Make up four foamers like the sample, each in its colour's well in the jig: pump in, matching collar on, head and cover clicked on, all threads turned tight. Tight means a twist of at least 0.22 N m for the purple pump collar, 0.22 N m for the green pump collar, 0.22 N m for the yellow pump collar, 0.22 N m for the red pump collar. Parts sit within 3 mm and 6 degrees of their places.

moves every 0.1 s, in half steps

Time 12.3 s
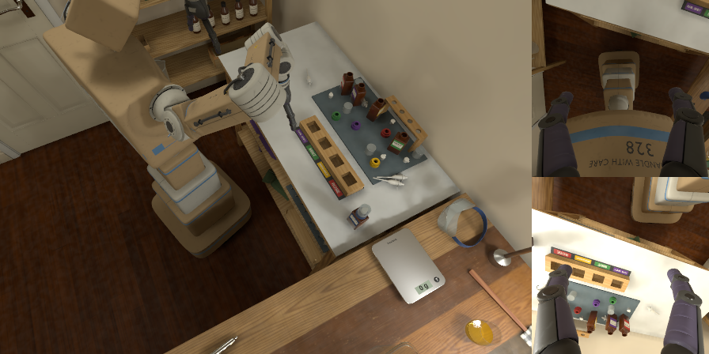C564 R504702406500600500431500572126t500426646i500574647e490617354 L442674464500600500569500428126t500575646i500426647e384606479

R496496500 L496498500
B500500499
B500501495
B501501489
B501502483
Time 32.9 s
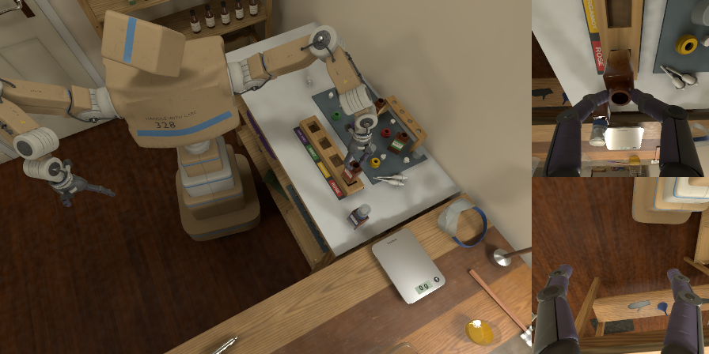C564 R342737344500600500597500525126t500426646i500574647e306647384 L577743380510597479590500545024t500520645i500479646e541662442

hold
L499498502496504498500
L504498502494512499500
L504500505496514500500
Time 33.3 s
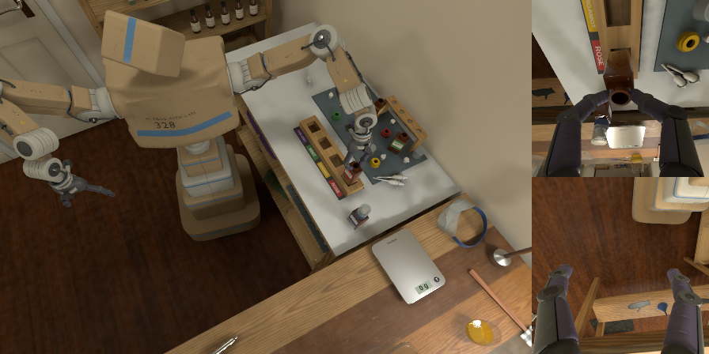C564 R342737343500600500597500525126t500426646i500574647e307647384 L577743379510597476591501541024t500520645i500479646e542663444

L503502504
L497510501
L497516501
L496524503
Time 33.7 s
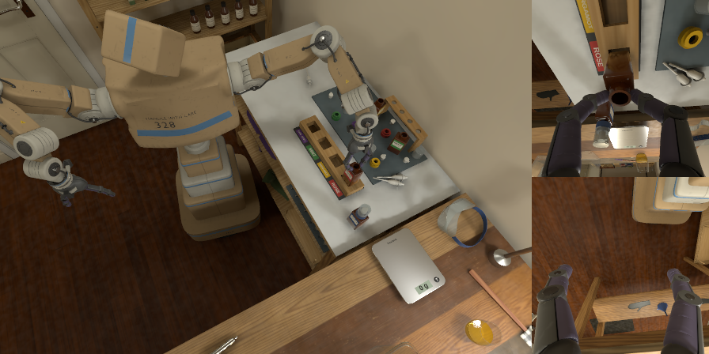C564 R342737343500600500597500525126t500426646i500574647e307647384 L578745379509597475593501538024t500520645i500480646e542664444

L498532504
L501538503
L504542500
L506542497
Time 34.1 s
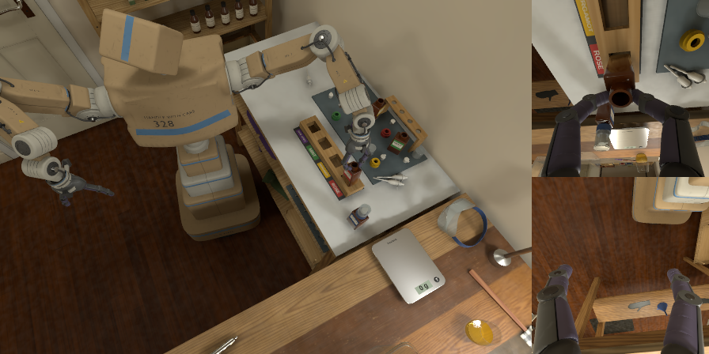C564 R341738344500600500597500525126t500426646i500574647e307647383 L577747380510596475592500538023t500520645i500481643e543665444

hold
hold
hold
hold
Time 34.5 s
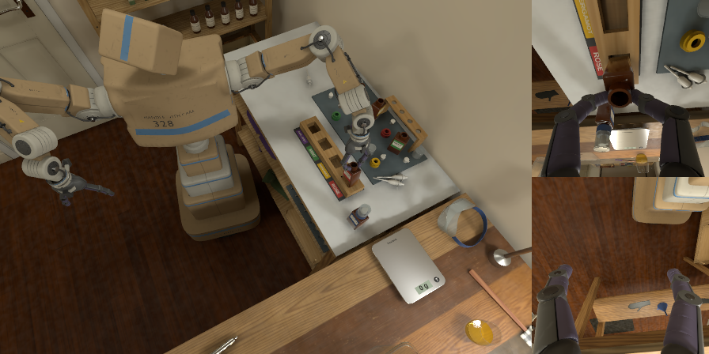C564 R341737344500600500597500525126t500426646i500574647e307647383 L576747380510596475592500538023t500519644i500480643e543665444

hold
L509526496
L509514496
L507498495
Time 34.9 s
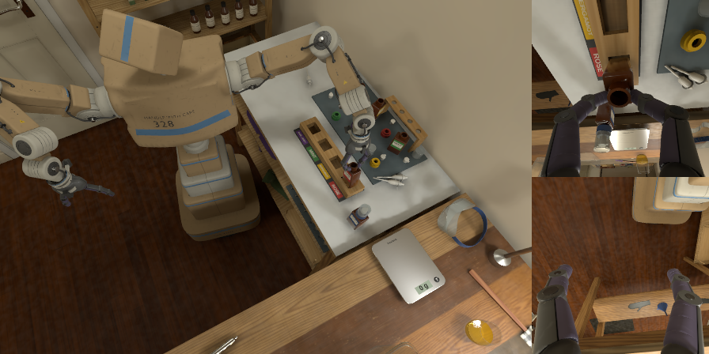C564 R342737344500600500597500525126t500426646i500574647e307647383 L577747380509596475592501538023t500519644i500479644e543665443

L505482498
L502474501
L498472504t500488496i500516496
L496478507t500492497i500509498
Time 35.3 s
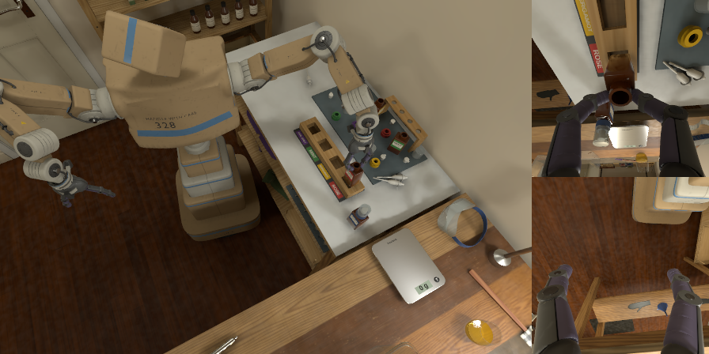C564 R342737343500600500597500525126t500426646i500574647e307648384 L578744379509597476592501538023t500520646i500480645e542663444

L495488504t500493498i500508498
Lt500494498
hold
L500496500
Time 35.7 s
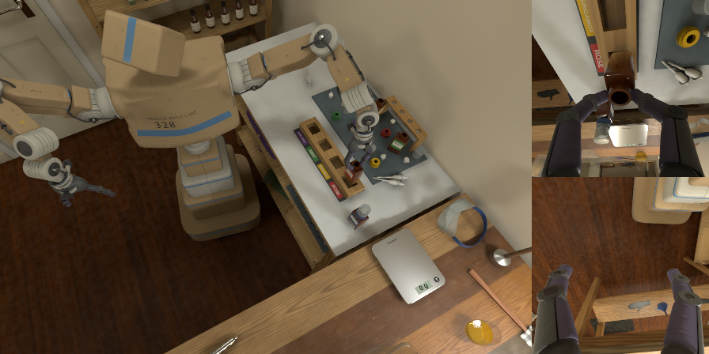C564 R342737343500600500597500525126t500426646i500574647e307647384 L578743379509597476592501538025t500520646i500479646e542663444

L498488495503500506500
L498482486507498513500
L497494485508498511500
L498512490507500508500
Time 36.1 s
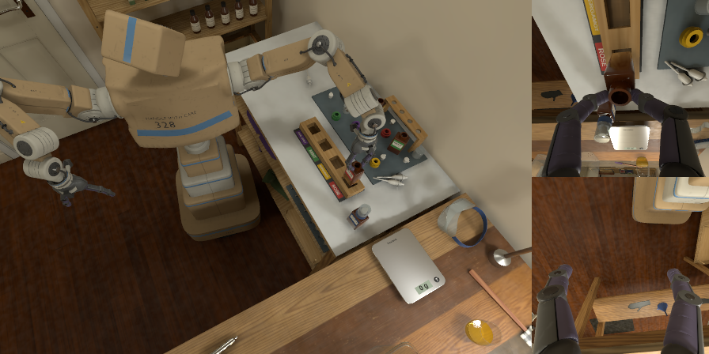C564 R342737343500600500597500525126t500426646i500574647e307647384 L578741377503598480592505539025t500520646i500479646e540662436

L498512499
L499504502
hold
hold
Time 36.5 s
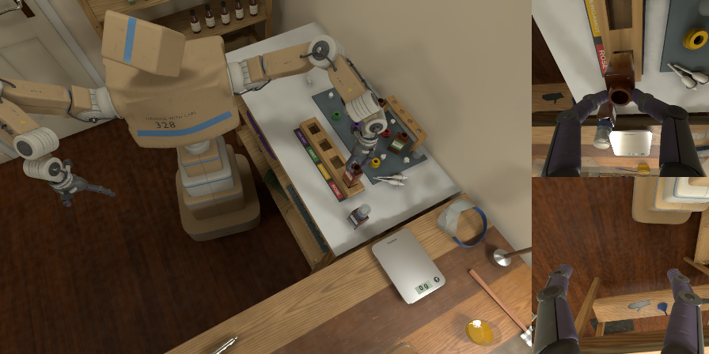C564 R342737344500600500597500525126t500426646i500574647e306647384 L578743377501598481592506539025t500520646i500479646e540663434

L499500502
L501506503
L501514503498502499500
L498520504
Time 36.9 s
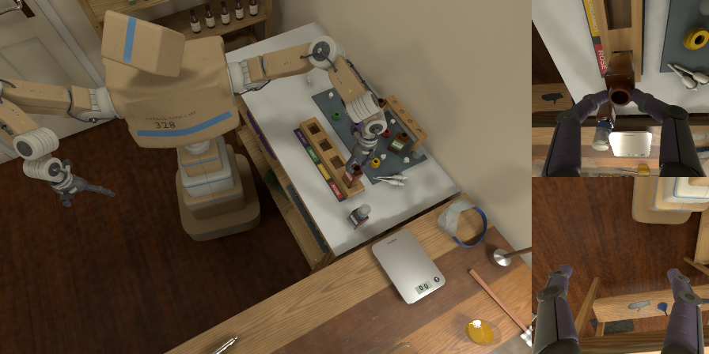C564 R342737343500600500597500525126t500426646i500574647e307647384 L578745377501598481592506538025t500520646i500479646e541664434

L496526503500500500500
L499528502
L499524502
L496518503
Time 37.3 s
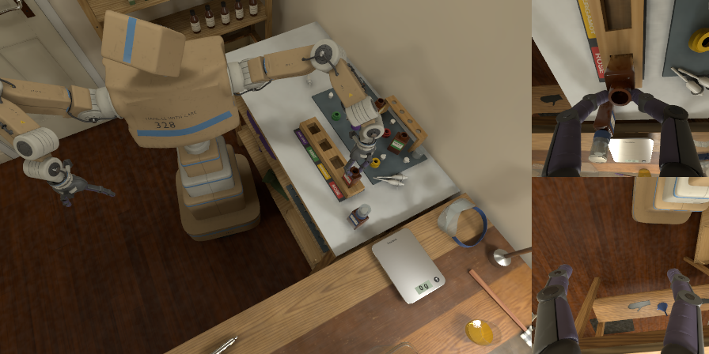C564 R342737343500600500597500525126t500426646i500574647e307647384 L578751377501598481592506538025t500520646i500479646e542667434

L496508503
hold
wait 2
L497496501t500497499i500505499
L496494500t500500501i500501500
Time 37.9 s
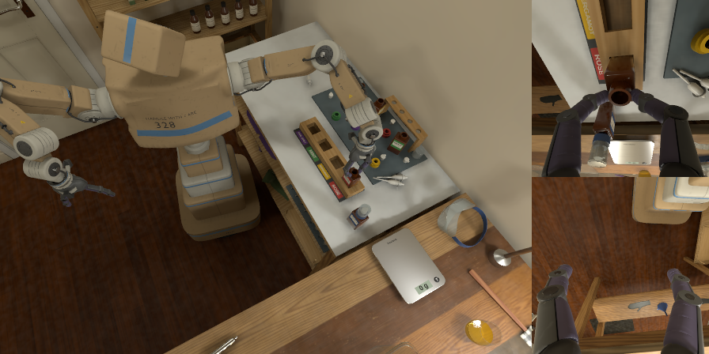C564 R342737343500600500597500525126t500426646i500574647e307647384 L578752377501598481592506538025t500521646i500479646e543668434

L496492500t500502500i500498500
L496490503t500504500i500496500
L500476509t500511499i500489500
L504464518t500511500
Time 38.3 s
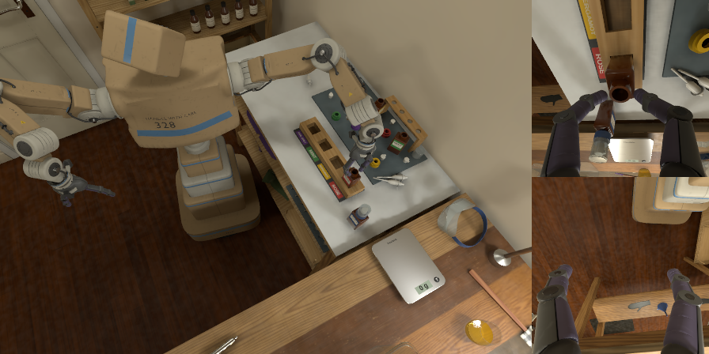C564 R342737343500600500597500525126t500426646i500574647e307647384 L578749377501598481592506538040t500529646i500472647e542666435

L515462549500494500500t500507500
L529470583501486498500
L539478606503474499500
L542484617504464497500
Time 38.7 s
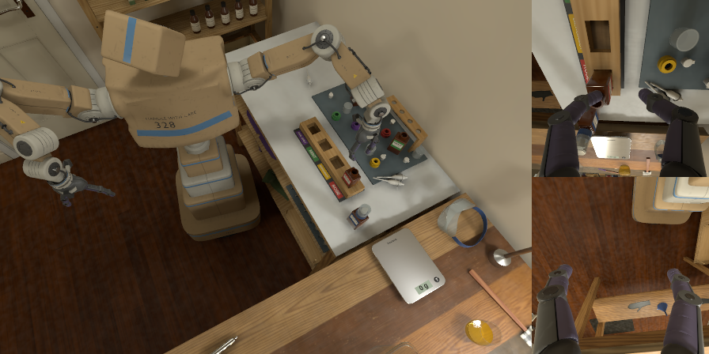C564 R342737344500600500597500525126t500426646i500574647e306647384 L585744395504598481586506550049t500533646i500467647e543664446

L543488620505460496500
L544490623505458496500
L543490624505456496500
L545488625505456496500
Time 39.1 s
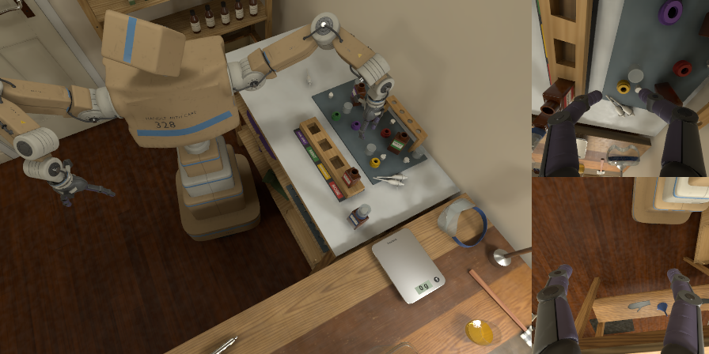C564 R342737343500600500597500525126t500426646i500574647e307647384 L595742419512598485568503573049t500533646i500467647e543666462

L543490624503456495500
L543490624501458494500
L545494625501456494500
L548498620502458492500
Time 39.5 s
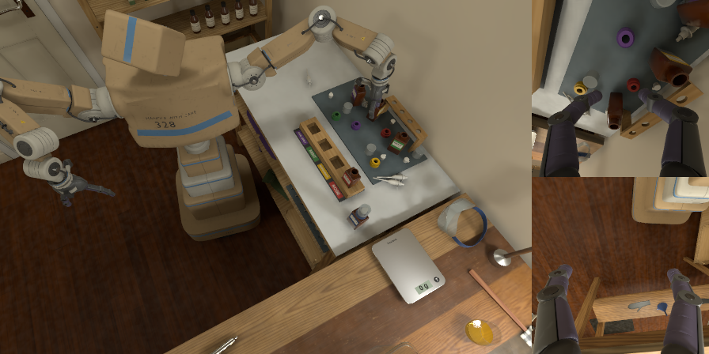C564 R342737344500600500597500525126t500426646i500574647e307647384 L604742444518598490543501590049t500533646i500467647e542668473

L548508615501464494500
L546520606501474494500
L535530570500486496500
L525534538
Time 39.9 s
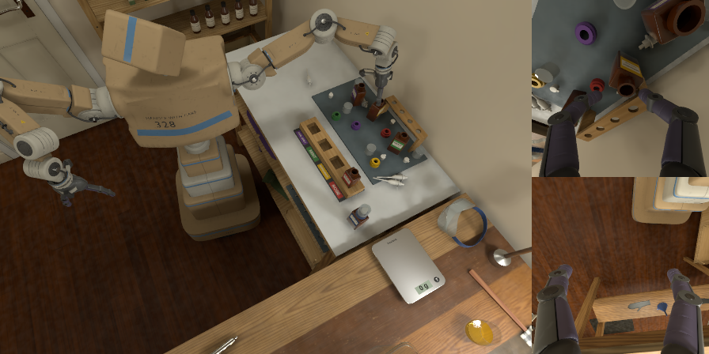C564 R342737344500600500597500525126t500426646i500574647e307648383 L613747462523597492528501596049t500533646i500467647e543673476

L510522515
hold
hold
hold
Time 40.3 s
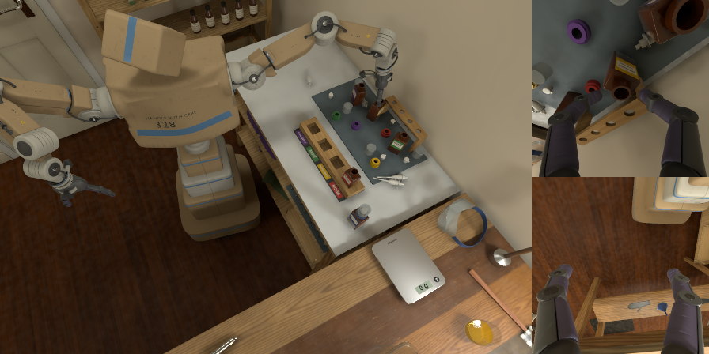C564 R342737343500600500597500525126t500426646i500574647e307648383 L614749463523597493528501596049t500533646i500467647e544675476

L502502501t500495500i500505500
L506510501503500499500
L507516499t500495500i500505500
L503514499t500495500i500505500
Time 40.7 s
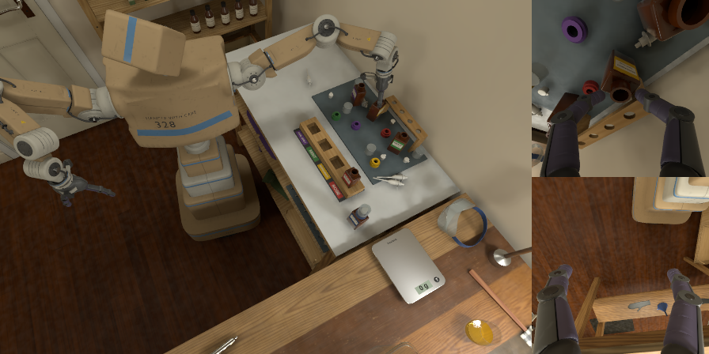C564 R342737343500600500597500525126t500426646i500574647e307647383 L616752463523597494528499596039t500528646i500472647e545677475

L500506500t500495500i500505500
Lt500495500i500505500
Lt500495500i500505500
Lt500495500i500505500
Lt500498500i500505500
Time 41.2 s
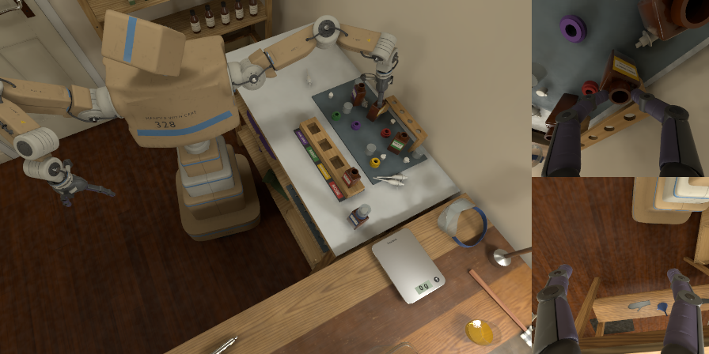C564 R342737343500600500597500525126t500426646i500574647e307648383 L616753463523597494528499596027t500521646i500478647e545678474

L497494501t500495498i500507498
L489474499t500490496i500515494
L479452493500502500500t500485494i500521491
L459440471502516501500i500520492
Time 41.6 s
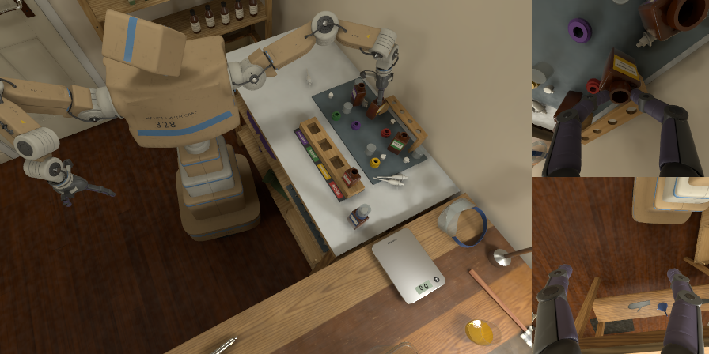C564 R342737343500600500597500525126t500426646i500574647e307647383 L614747462523597494530499596024t500520646i500480646e544674475

L443448445504532505500i500520492
L436460428505554507500t500485495
L437476422507572508500
L438486420506582510500
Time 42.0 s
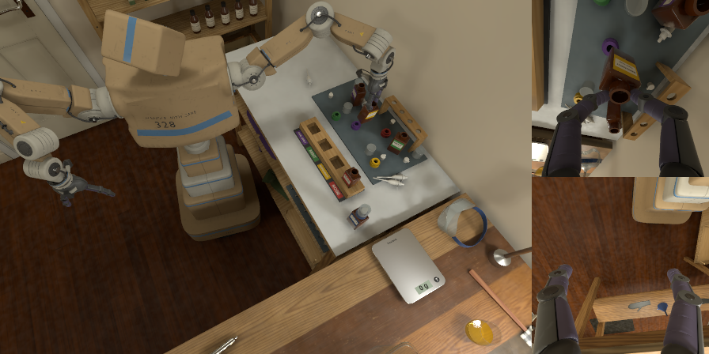C564 R342737343500600500597500525126t500426646i500574647e307647383 L601740446516598491565497576024t500520646i500479646e540666475

L437490417504584509500
L438492416501584507500
L439494418499582506500
L439494418497582505500
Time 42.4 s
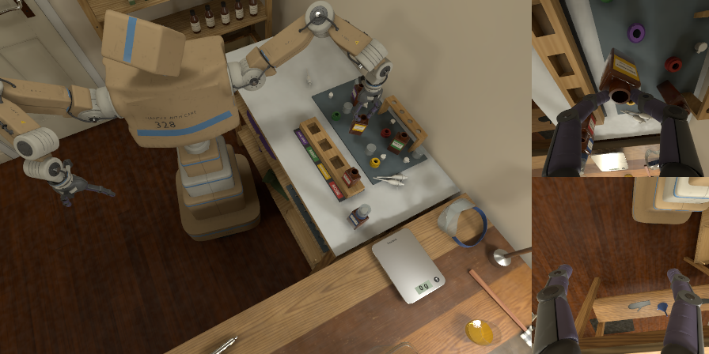C564 R342737343500600500597500525126t500426646i500574647e307647383 L588739429504599487597500526024t500520646i500479646e539661469

L438494416495582506500
L438496416491584504500
L439498418489580503500
L439500418487574502500
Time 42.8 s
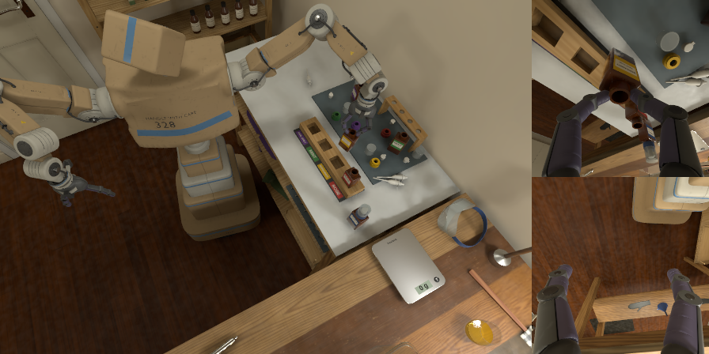C564 R342737343500600500597500525126t500426646i500574647e307647384 L576739411492598483595502468024t500520646i500479646e538658462

L441502419487564502500
L453510435491540500500
L467516456496518500500
L483512480
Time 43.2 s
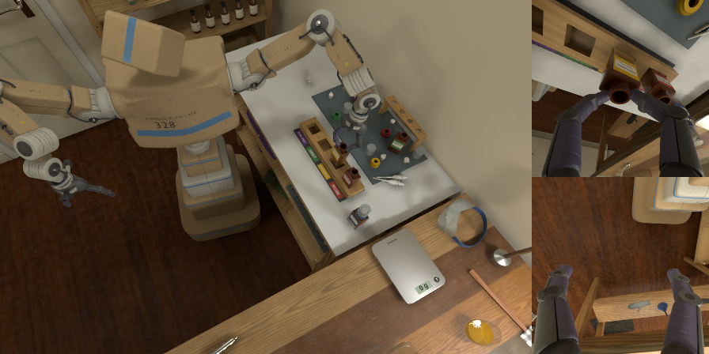C564 R342737343500600500597500525126t500426646i500574647e307647384 L567742399487597481583500445024t500520646i500479646e539659456

L493502496497500501500t500488496i500517494
Lt500492498i500511497
Lt500494498i500509498
L499496502
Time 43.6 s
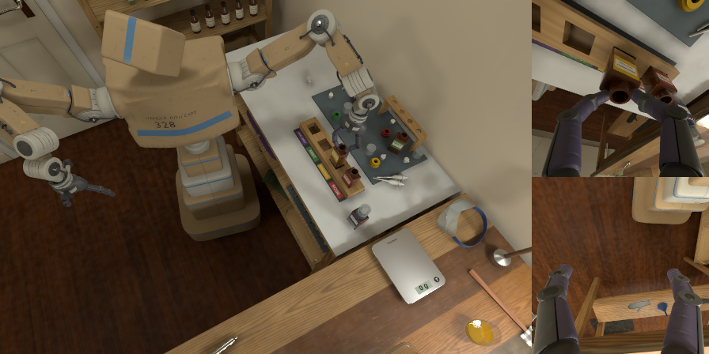C564 R342737344500600500597500525126t500426646i500574647e307647384 L567743399487597480584500445025t500521646i500479647e540659456

L500494500496496503500
L502494501494494503500i500510497
L501498503
L499502502
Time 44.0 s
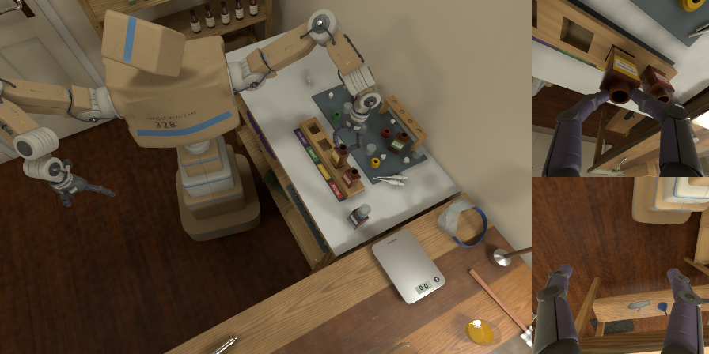C564 R342737344500600500597500525126t500426646i500574647e307647384 L567743398486596477585500447025t500521646i500479647e540660458

L497510501
L497520501
L498526504
L498528504
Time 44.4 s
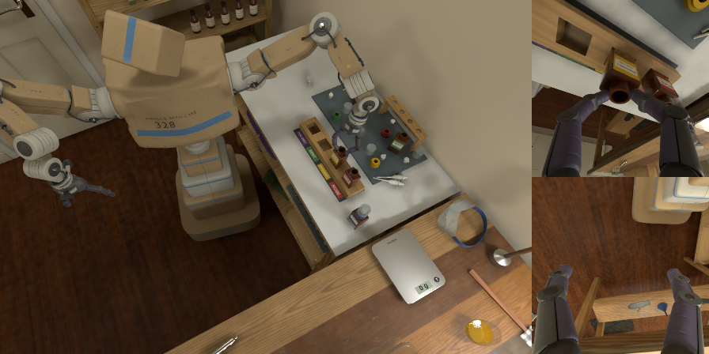C564 R342737343500600500597500525126t500426646i500574647e307647384 L567747398486596477585500447025t500521646i500479647e542663458

L499524502
L497518501
L497508501
hold
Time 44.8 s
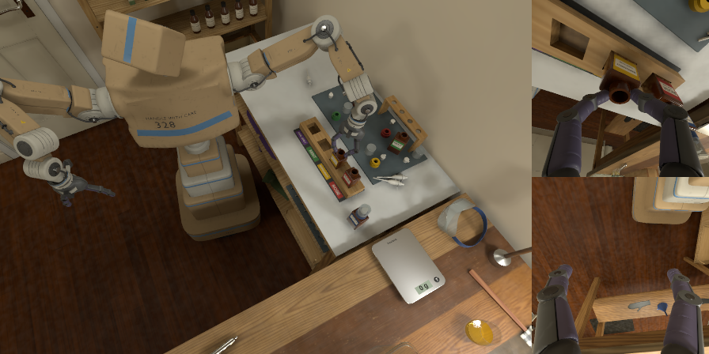C564 R342737343500600500597500525126t500426646i500574647e307647384 L567751398486596477585500447025t500521646i500479647e543665458

hold
Lt500495499i500508498
L496494503t500498499i500503499
L496492503t500501500i500499500
L498488504t500503500i500497500
L501476503t500505500i500495500
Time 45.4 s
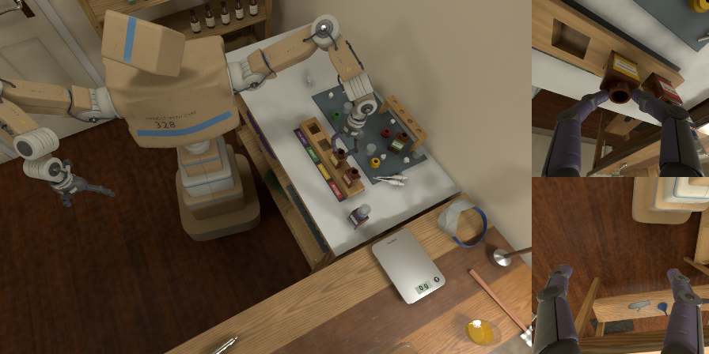C564 R342737343500600500597500525126t500426646i500574647e307647384 L567750398486596477585500447029t500522646i500477647e543665458

L510464507500498500500t500512500i500488500
L535464519501488498500t500510500i500491500
L564472529501474498500
L584480537502456496500
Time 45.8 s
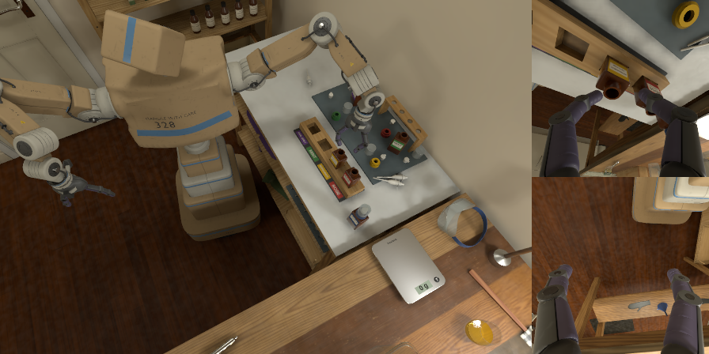C564 R342737343500600500597500525126t500426646i500574647e307647384 L575744401488596476589500455049t500533646i500467647e542662457

L593484542500440496500
L595488543498432495500
L596490546497430496500
L595490543496432495500
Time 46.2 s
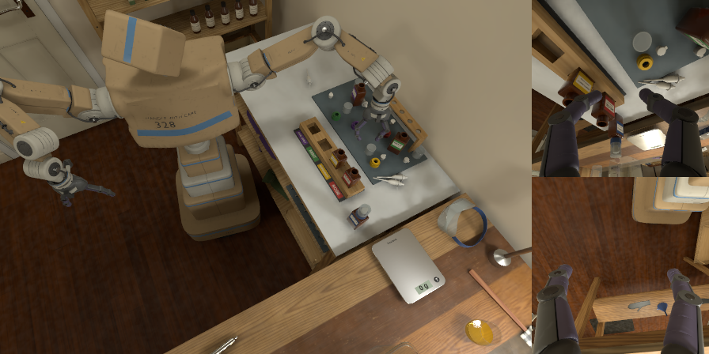C564 R342737344500600500597500525126t500426646i500574647e307647384 L595742410502596473600498499050t500534646i500467647e544666457

L598492542493432496500
L596496541490432497500
L597502539488432496500
L594512531488442496500
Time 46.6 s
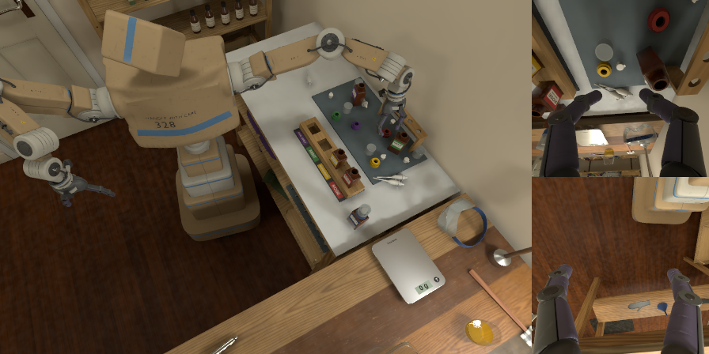C564 R342737343500600500597500525126t500426646i500574647e307647384 L616742418516594471589499546050t500534646i500467647e548673453

L590522527488454496500
L567530515493474496500
L538532504
L514518498
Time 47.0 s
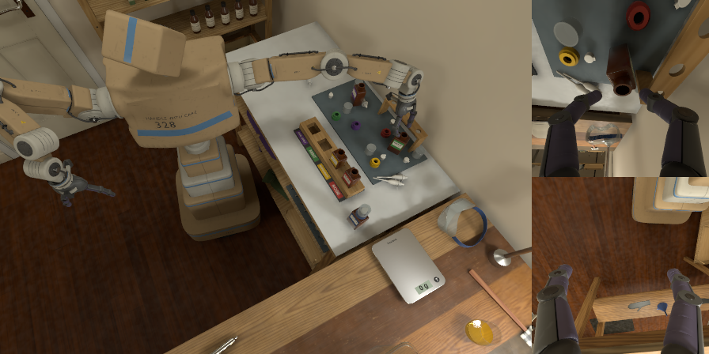C564 R342737343500600500597500525126t500426646i500574647e307648384 L631748421523593472577500564050t500534646i500467647e551686445

L503506499
hold
hold
hold
hold
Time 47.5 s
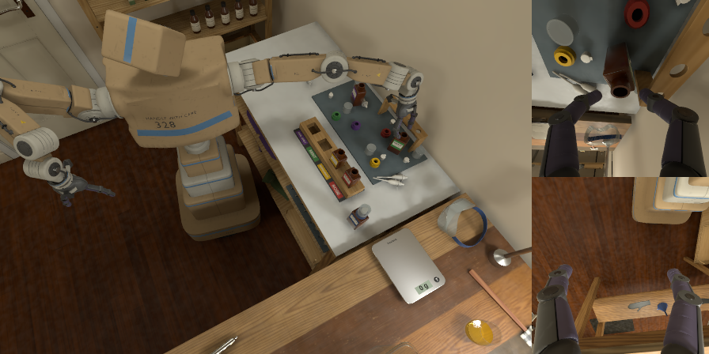C564 R342737343500600500597500525126t500426646i500574647e307648384 L631749421524593471577500564050t500534646i500467647e552687445

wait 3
L497504496t500495500i500506500
L498514495
L498518495500498500500t500494500i500506500
L500514496t500494500i500506500
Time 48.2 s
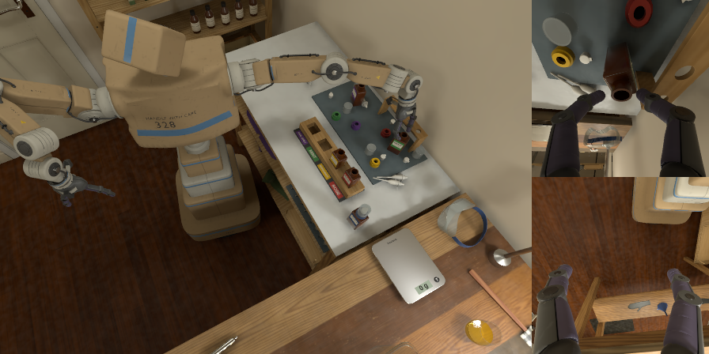C564 R342737343500600500597500525126t500426646i500574647e307648384 L632752420524593471577500564040t500529646i500472647e552689445

L499506497t500494500i500506500
L497500501t500494500i500506500
Lt500494500i500506500
Lt500494500i500506500
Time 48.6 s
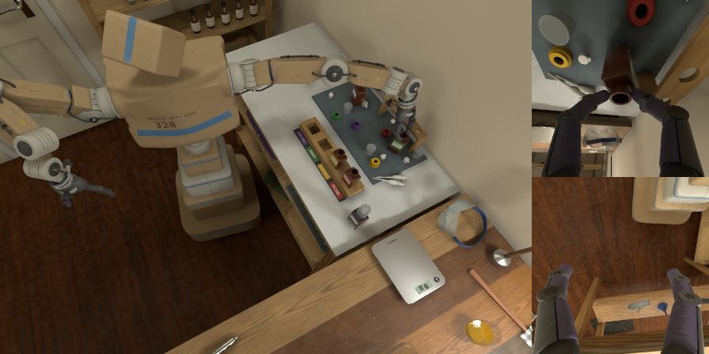C564 R342737343500600500597500525126t500426646i500574647e307648384 L632753419524593471577500564027t500522646i500478647e552690444

Lt500498499i500503499
L495492504t500494497i500511496
L489472508t500489495i500518492
L479450514t500485494i500522491
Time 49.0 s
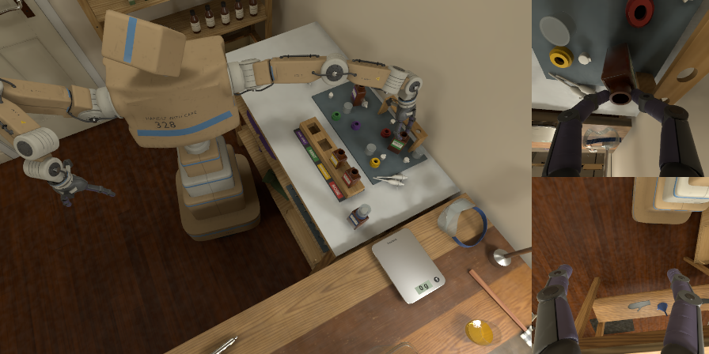C564 R342737343500600500597500525126t500426646i500574647e307648384 L632752420524593471577500564024t500521646i500480646e552688445

L459434517500502500500
L439432518500504500500
L420444515502510501500
L409458511504518502500
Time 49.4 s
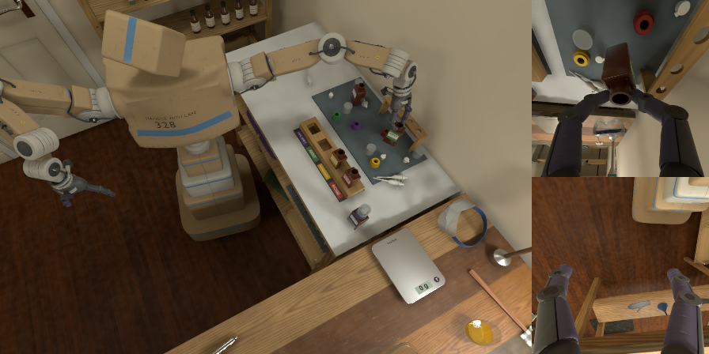C564 R342737343500600500597500525126t500426646i500574647e307648384 L621740423524592470579500562023t500520646i500480646e548675456

L401470507504522502500
L395480502504524502500e470484591
L390490499501524503500e470492583
L380498496501526503500e462488577
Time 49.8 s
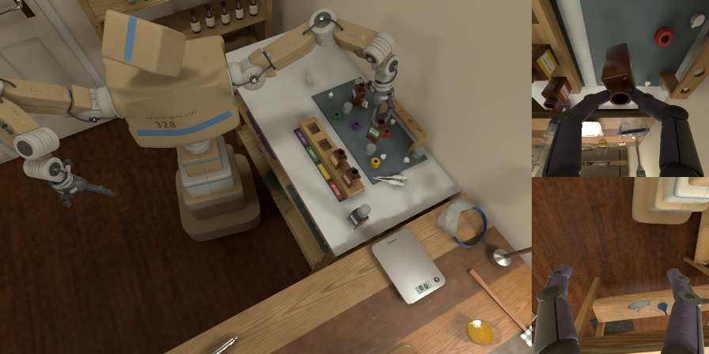C564 R342737344500600500597500525126t500426646i500574647e307647383 L601736423519593468587499549023t500520646i500480646e542672476

L372502494501528503500e460490572
L366504493501528503500
L369506492499528502500
L371510491499526502500
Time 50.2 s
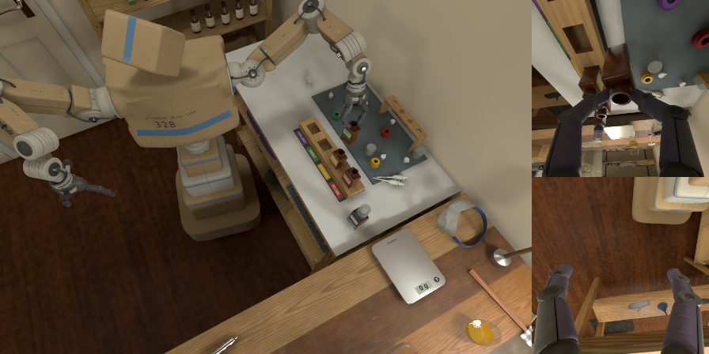C564 R342737343500600500597500525126t500426646i500574647e307647383 L575737421512593465595499531023t500520646i500480646e534672490

L382514492499522502500
L411518494499514502500
L443520497
L470514498
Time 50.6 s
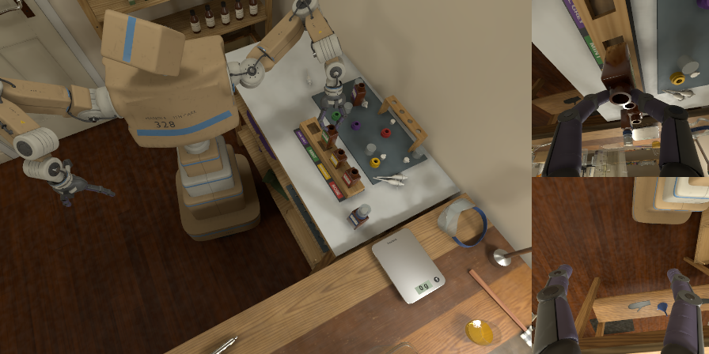C564 R342737343500600500597500525126t500426646i500574647e307647383 L556741420509593464598499521023t500520646i500480646e531674496

hold
hold
L499498502499502502500
hold
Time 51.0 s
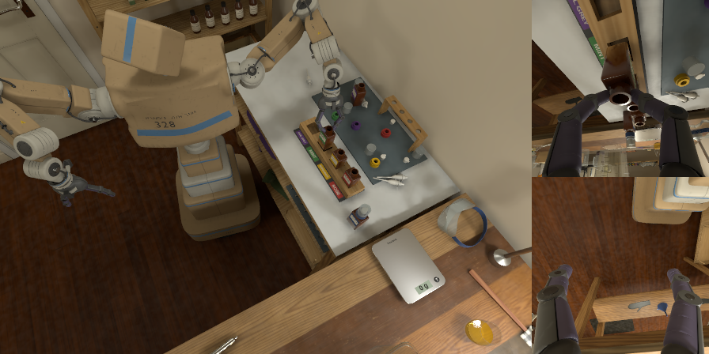C564 R342737343500600500597500525126t500426646i500574647e307647383 L555742420508593463598500521023t500520646i500480646e531674496

hold
L496496503
hold
L499500502
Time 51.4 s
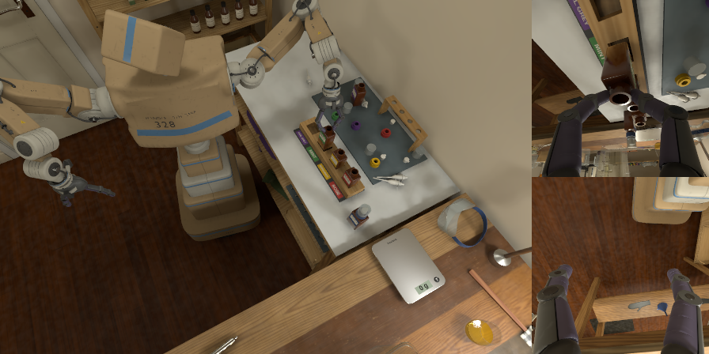C564 R342737343500600500597500525126t500426646i500574647e307647383 L555742420507593463598500520023t500520646i500480646e531674497

L504506505499500502500
L503514506
L502520505499498502500
L499524502
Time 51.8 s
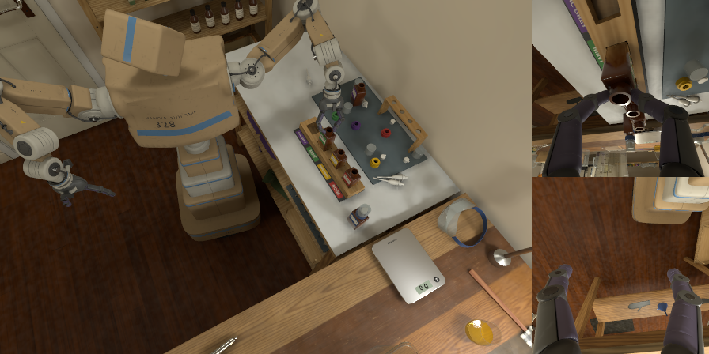C564 R342737343500600500597500525126t500426646i500574647e307647383 L556746420506593463598502521023t500520646i500480646e531676497

L497526501
L497526501
L498522504
L498514504
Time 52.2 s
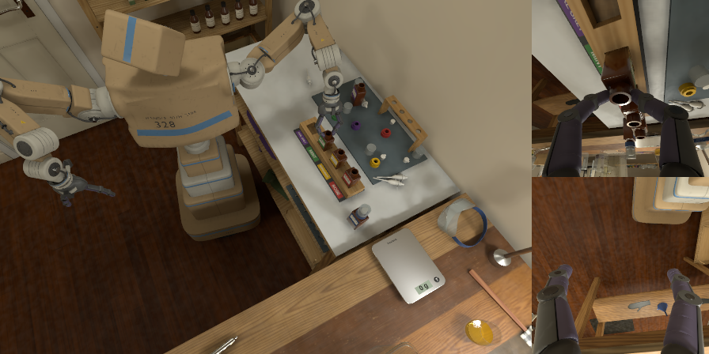C564 R342737343500600500597500525126t500426646i500574647e307647383 L556752420506593463598502521023t500520646i500480646e532678497

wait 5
L499498502
hold
L499498502
hold
hold
L499496502t500493498i500511497
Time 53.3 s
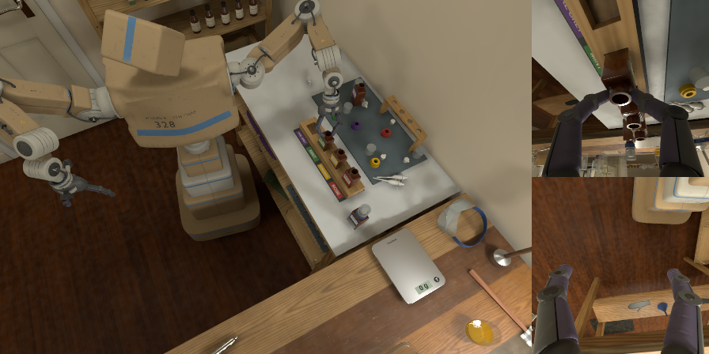C564 R342737343500600500597500525126t500426646i500574647e307647383 L556752420507593463598502521023t500520646i500480646e532678497

L499494502t500501500i500501500
L499494502t500502500i500498500
L499490502t500504500i500496500
L500478504t500510500i500489500
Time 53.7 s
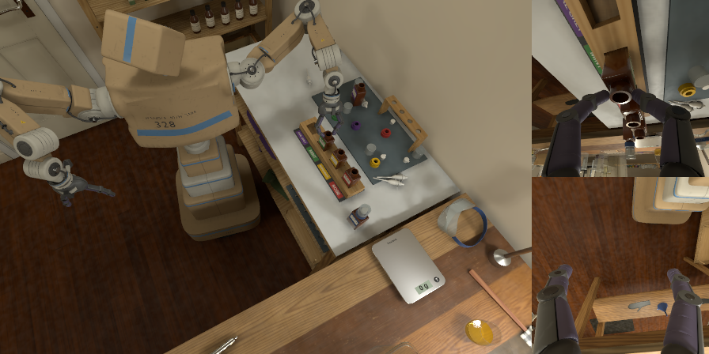C564 R342737343500600500597500525126t500426646i500574647e307647383 L557751420507593463598502521030t500524646i500477647e532678497

L504466514500502500500t500511500i500488500
L521466538501512498500t500508500i500491500
L538474561505524496500t500503500i500496500
L549484578511544492500
